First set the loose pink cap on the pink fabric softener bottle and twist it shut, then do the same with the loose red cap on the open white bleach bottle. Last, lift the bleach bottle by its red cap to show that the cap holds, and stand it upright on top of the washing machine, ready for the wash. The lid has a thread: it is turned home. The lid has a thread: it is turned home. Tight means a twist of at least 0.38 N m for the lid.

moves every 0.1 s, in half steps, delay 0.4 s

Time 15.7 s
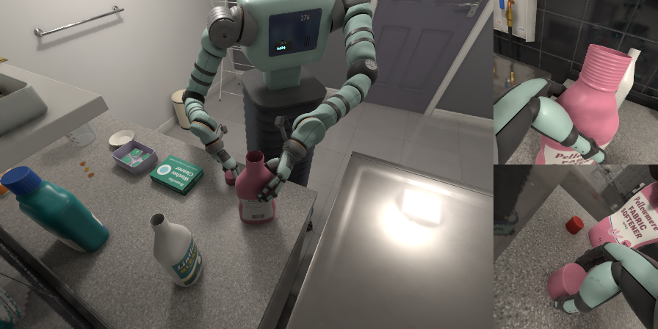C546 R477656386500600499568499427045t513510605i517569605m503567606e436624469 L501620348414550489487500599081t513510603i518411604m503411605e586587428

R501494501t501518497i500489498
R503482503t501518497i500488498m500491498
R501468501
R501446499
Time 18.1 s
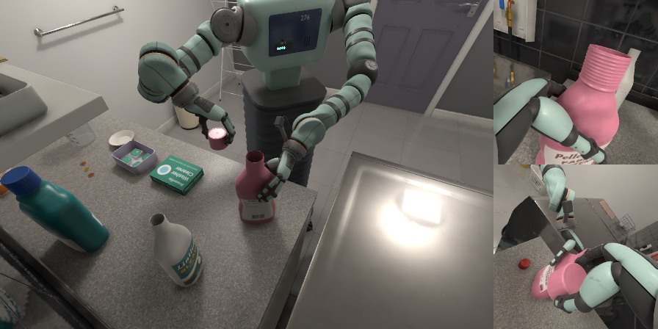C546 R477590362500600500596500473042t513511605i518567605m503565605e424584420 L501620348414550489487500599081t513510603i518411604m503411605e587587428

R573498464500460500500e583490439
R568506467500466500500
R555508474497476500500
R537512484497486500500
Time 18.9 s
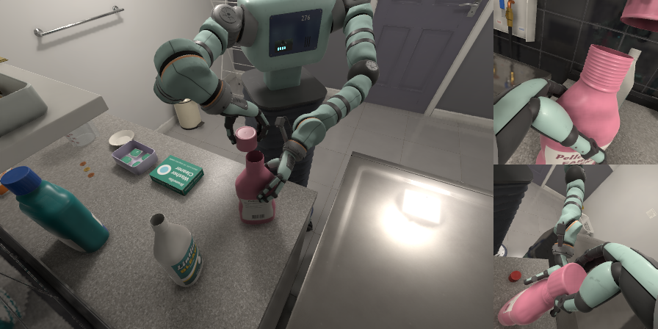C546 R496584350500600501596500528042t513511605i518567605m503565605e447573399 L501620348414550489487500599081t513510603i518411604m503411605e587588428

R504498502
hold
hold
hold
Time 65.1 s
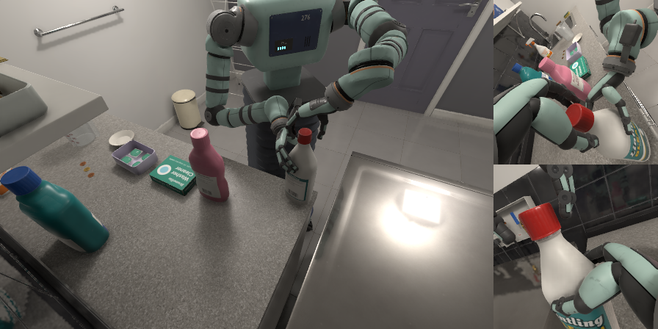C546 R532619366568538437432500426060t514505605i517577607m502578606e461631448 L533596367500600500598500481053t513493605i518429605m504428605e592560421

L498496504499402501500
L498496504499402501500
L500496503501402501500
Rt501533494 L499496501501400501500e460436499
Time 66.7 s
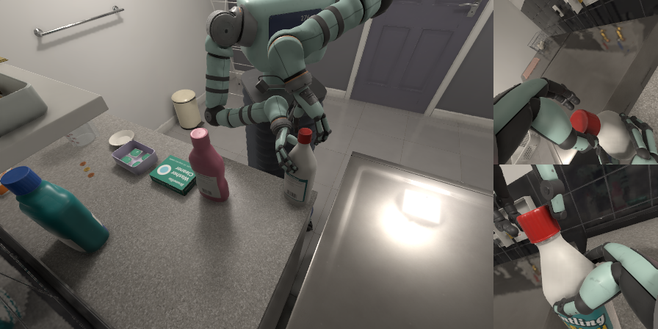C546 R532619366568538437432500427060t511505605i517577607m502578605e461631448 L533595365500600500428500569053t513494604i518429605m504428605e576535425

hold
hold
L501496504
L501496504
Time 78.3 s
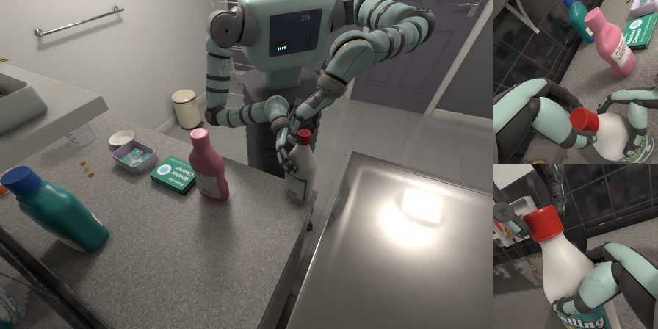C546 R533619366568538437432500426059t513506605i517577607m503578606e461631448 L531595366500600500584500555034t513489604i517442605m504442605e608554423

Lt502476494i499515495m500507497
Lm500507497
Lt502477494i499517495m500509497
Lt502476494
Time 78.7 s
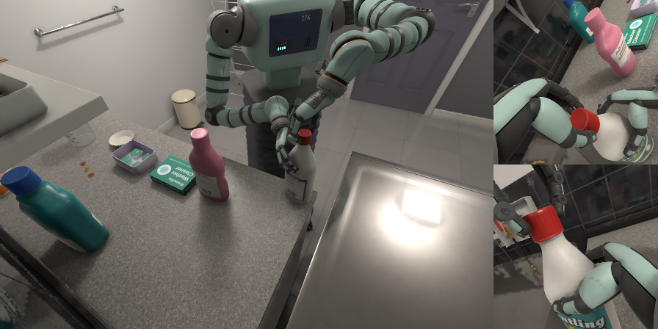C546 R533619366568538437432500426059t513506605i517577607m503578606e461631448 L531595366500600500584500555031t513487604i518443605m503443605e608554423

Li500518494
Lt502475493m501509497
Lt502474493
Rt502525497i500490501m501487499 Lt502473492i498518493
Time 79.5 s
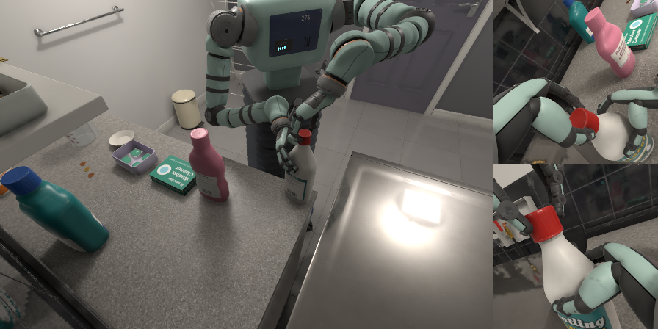C546 R533619366568538437432500426059t513506605i517577607m503578606e461631448 L531595366500600500584500555028t513485604i519445605m503444605e608554423

Rt501499500i500502500m500502500 L500494503
Rt501494500i500505500m501505500
Rt500486498i500506498m501509499
Ri501506498m501507499 Lt502468489m501510496
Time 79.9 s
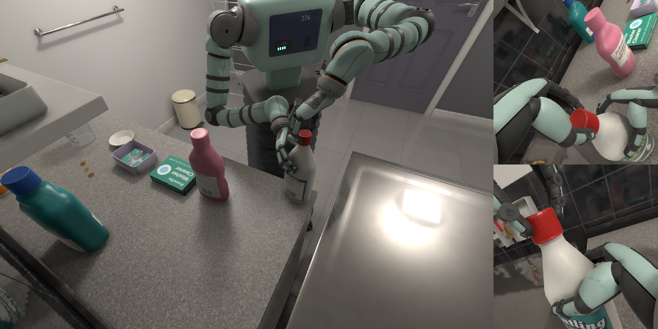C546 R533619366568538437432500427064t512503605i517579607m502580606e461631448 L531596366500600500584500555027t513485604i517445605m503444605e608555423

Ri501505498
Rt500497500i501506498
hold
hold
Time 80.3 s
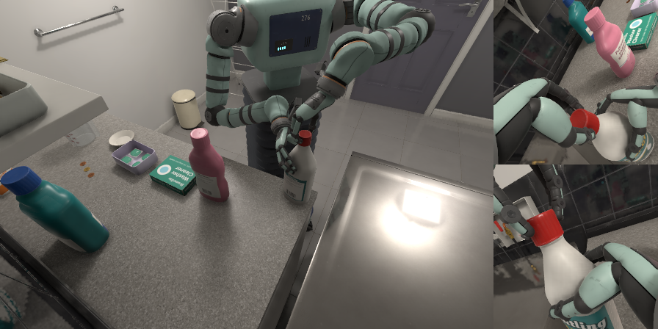C546 R533619366568538437432500426075t513497604i517584606m503586606e461631448 L531596366500600500584500555027t513485604i517445605m503444605e608555423

hold
Rt500501500
R494492511
R485488519
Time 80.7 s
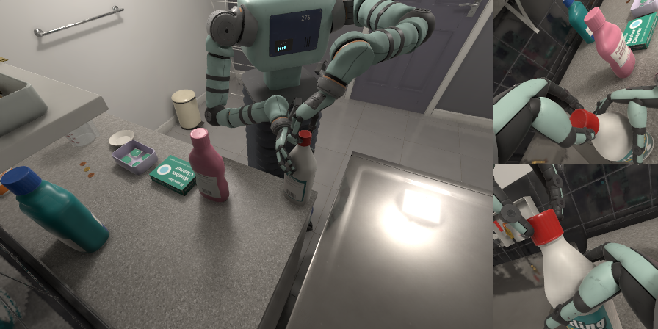C546 R533619366568538437432500426081t513488603i518586605m503589605e461631448 L531596366500600500584500555027t513485604i517445605m503444605e608555423

R471482530
R456474538
R442470538e451490529 L501488504
R434468532e441484525 L501480504
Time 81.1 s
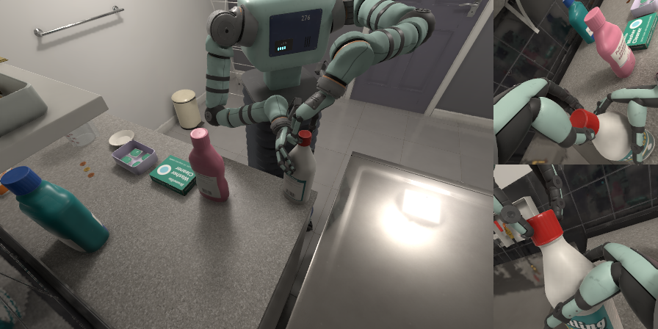C546 R532619367568538437432500426081t513489603i518587605m503590605e461631449 L531596366500600500584500555027t513485604i517445605m503444605e608555423

R444474519e450484519 L503464503
R461484509e464488511 L508444503500498500500
R481490504 L520428501500494500500
L531426498500490500500
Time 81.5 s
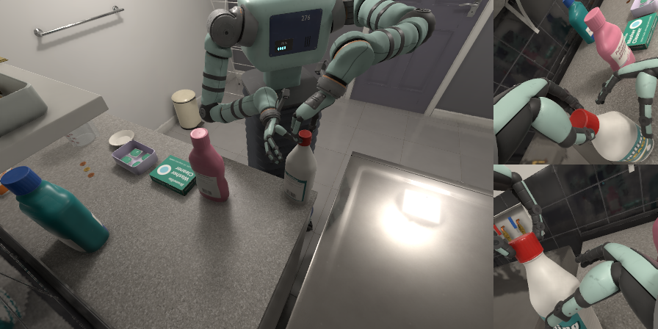C546 R522614374568538437432500426081t513489603i518587605m503590605e453630455 L531595366500600500584500555027t513485604i517445605m503444605e608554423

L550438497500484500500
L569456495500478500500
L584476493500474500500
L594488492500470500500
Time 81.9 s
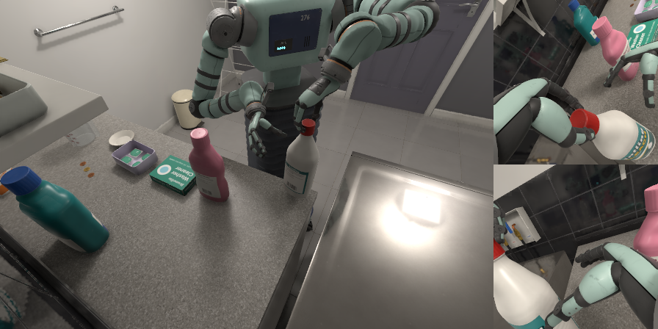C546 R513611376568538438432500426081t513489603i518588605m503590605e444627458 L532585366500600500583500557027t513485604i517445605m503444605e610548424

L599494492501468499500
L599494492501468499500
L598494491499468499500
L598494491499468499500
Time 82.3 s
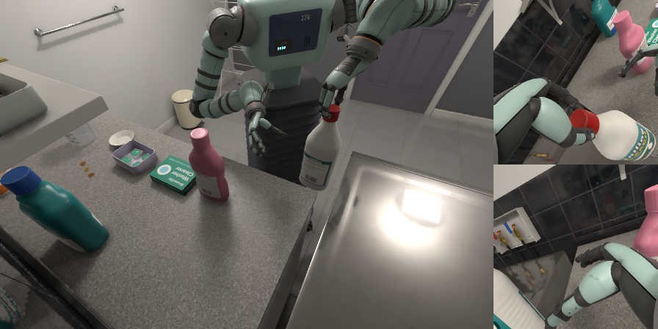C546 R513611376568538437432500426081t513489603i518588605m503590605e445627458 L546577364500600500573501569027t513485604i517445605m503444605e619543427

L597494492501468499500e539486530
L597494489501468499500e534490528
L592496490500470500500e532492528
L585500492500472500500e527500524
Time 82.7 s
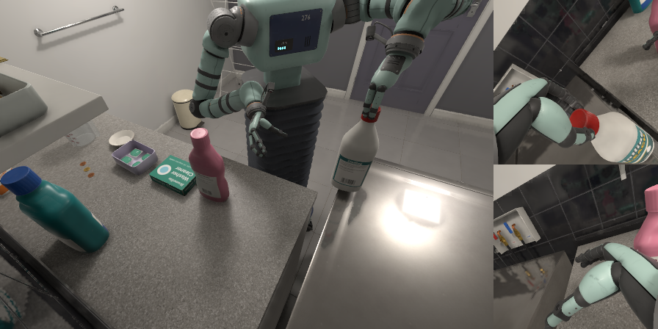C546 R513611376568538437432500426081t513489603i518588605m503590605e444627458 L568577362500600499554501584027t512485604i517445605m503444605e632541434

L565508494499478499500e519508515
L544514497499484499500e514504512
L521520502
L506516503
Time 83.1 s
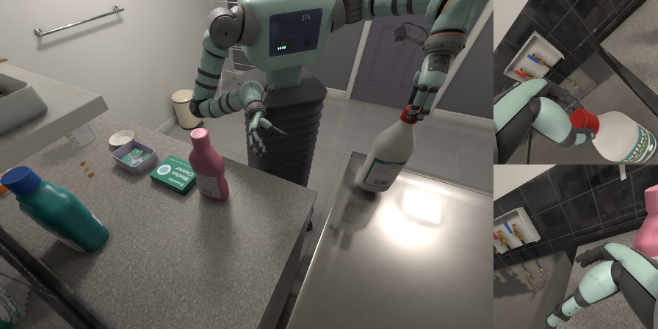C546 R513611376568538437432500426081t513489603i518588605m503590605e445627458 L589577359500600500532500595027t512485604i517445605m503444605e640539441

L499510501
L497504503
hold
R499498501 L499504501
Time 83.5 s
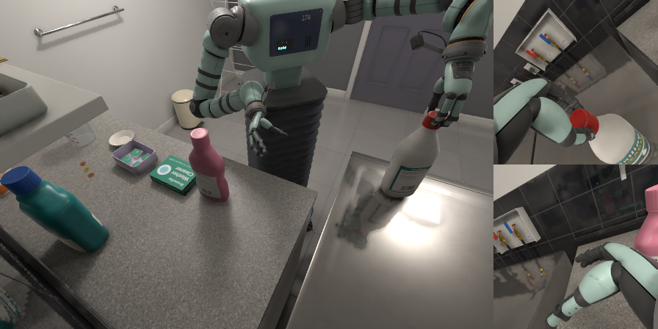C546 R514611376568538437432500426081t513489603i518588605m503590605e445627458 L600581358500600500520500598027t512485604i517445605m503444605e644541444

L500504500
hold
hold
hold
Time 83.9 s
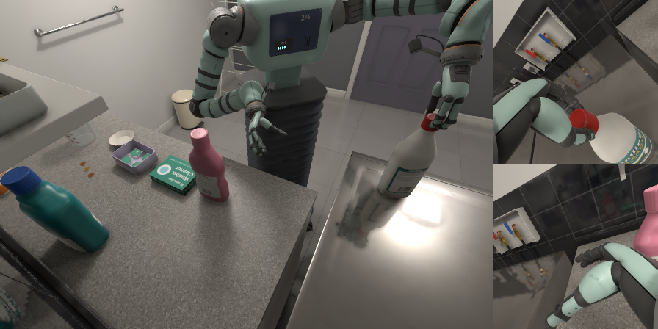C546 R513610376568538437432500426081t513489603i518588605m503590605e445627458 L600582358500600499520501598027t512485604i517445605m503444605e644542444

R499498501
R497498500
R497498500
hold
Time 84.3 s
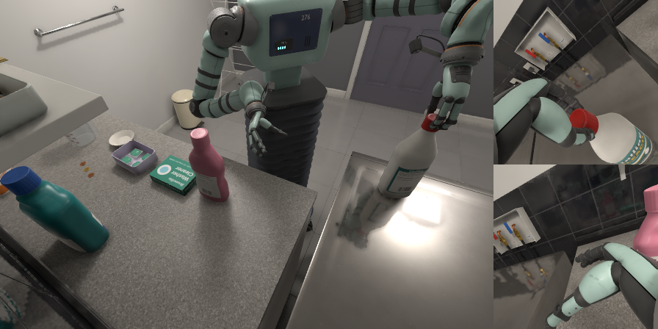C546 R513611376568538437432500426081t513489603i518588605m503590605e444627458 L600583358500600499520501598027t512485604i517445605m503444605e644542444

hold
L500506503t501483496i500511496m500505498
Lt501500500i500501500m500501500
Lt500501500i500499500m500499500
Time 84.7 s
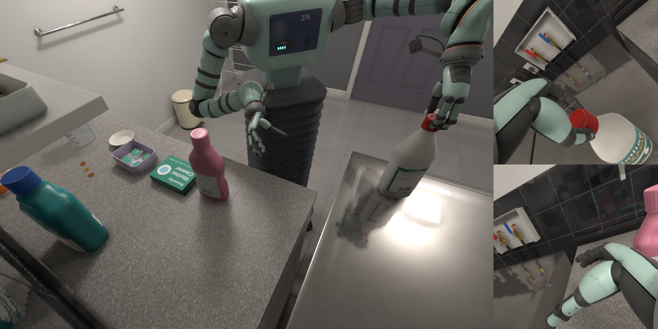C546 R513611376568538437432500426081t513489603i518588605m503590605e444627458 L600583358500600499520501598027t512485604i517445605m503444605e644542444

L499506501t500501500i500498500m500498500
Lt500501500i500497500m500497500
Lt500501500i500497500m500497500
Lt501505500i500490500m500491500
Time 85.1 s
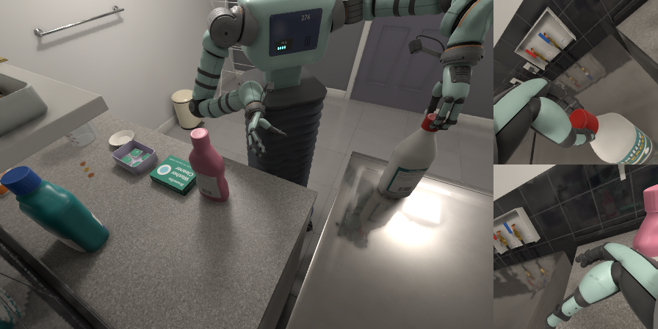C546 R513611376568538437432500426081t513489603i518588605m503590605e444627458 L600583358500600499520501598029t512486604i517445605m503444605e644542444

Lt501510500i500485500m500487500
Lt501510500i500486500m500487500
Lt500504500m500492500
Lt500499500i501497500
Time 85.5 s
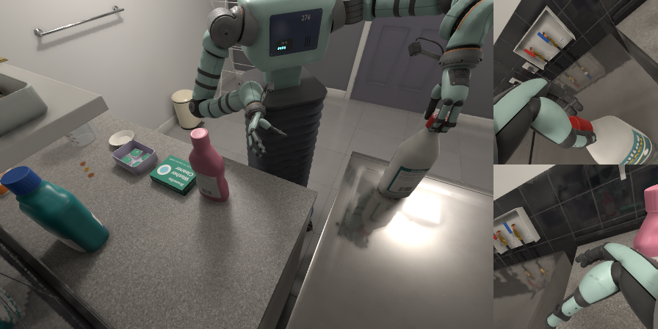C546 R513611376568538437432500426081t513489603i518588605m503590605e444627458 L600584358500600500520500598034t512488604i517442605m503441605e644542444

hold
L500492503
L500486503
L498472507
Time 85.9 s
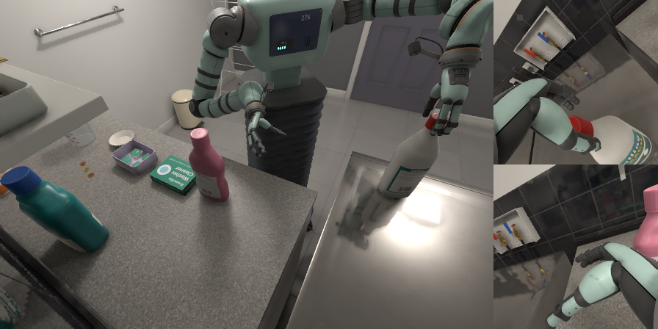C546 R513611376568538437432500426081t513489603i518588605m503590605e444627458 L600584358500600500520500598058t513498604i517427606m503427605e644542444

L497458511
L495446518
L492440527
L490444531
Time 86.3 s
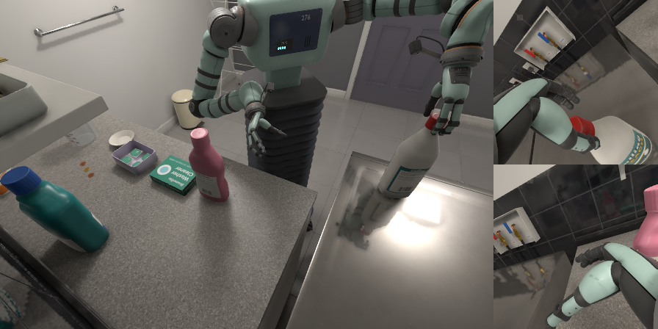C546 R513611376568538437432500426081t513489603i518588605m503590605e444627458 L600583358500600500520500598056t513495605i518426606m503426605e644542444

L493456528
L496472520
L498486510
hold
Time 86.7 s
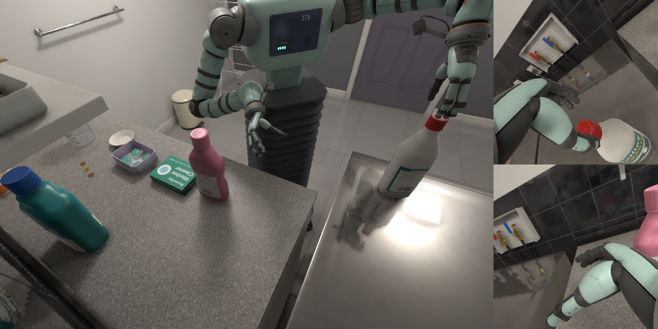C546 R513611376568538437432500426081t513489603i518588605m503590605e444627458 L599572361500600499520501598056t513495605i518426606m503426605e645536446

L499498501
hold
hold
hold
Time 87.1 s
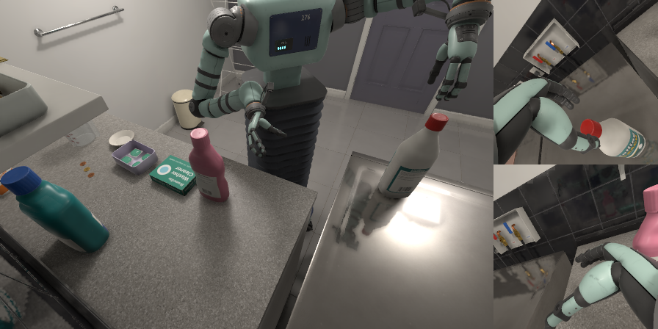C546 R513611376568538437432500426081t513489603i518588605m503590605e444627458 L598566365500600499520500598056t513495605i518426606m503426605e645533448

L499498501
L497498500
hold
hold
hold
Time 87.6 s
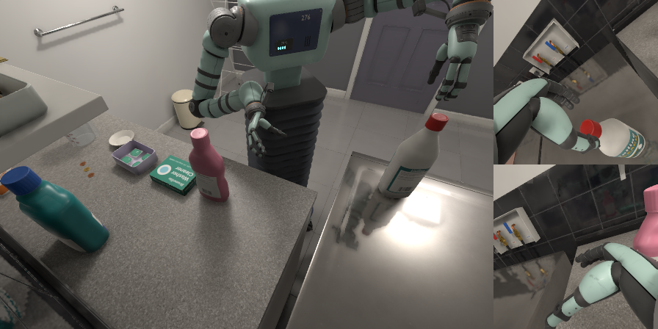C546 R513611376568538437432500426081t513489603i518588605m503590605e444627458 L598566365500600500520500598056t513495605i518426606m503426605e645533448

hold
hold
hold
hold
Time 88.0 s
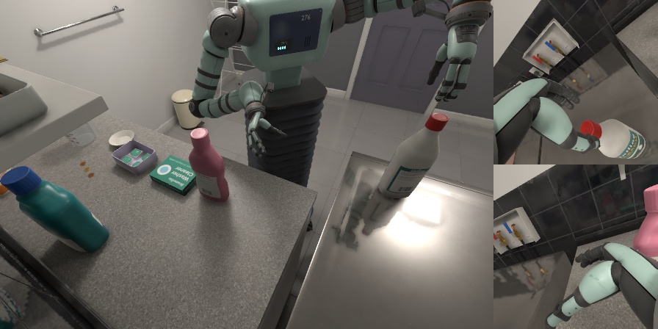C546 R513611376568538437432500426081t513489603i518588605m503590605e444627458 L598566365500600500520500598056t513495605i518426606m503426605e645533448

hold
hold
hold
hold
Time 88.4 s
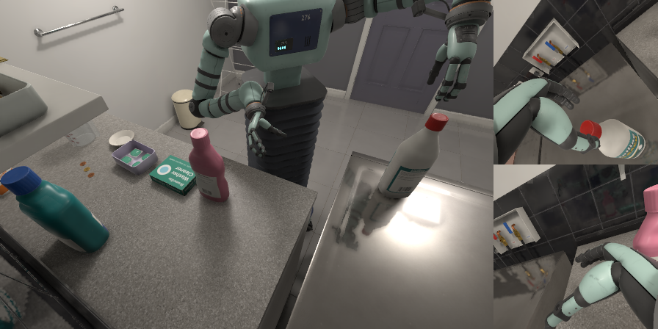C546 R513611376568538437432500426081t513489603i518588605m503590605e444627458 L598566365500600500520500598056t513495605i518426606m503426605e645533448

hold
hold
hold
hold
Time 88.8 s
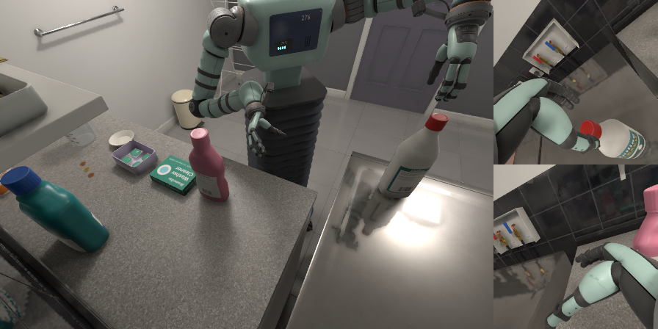C546 R513611376568538437432500426081t513489603i518588605m503590605e444627458 L598566365500600500520500598056t513495605i518426606m503426605e645533448

done
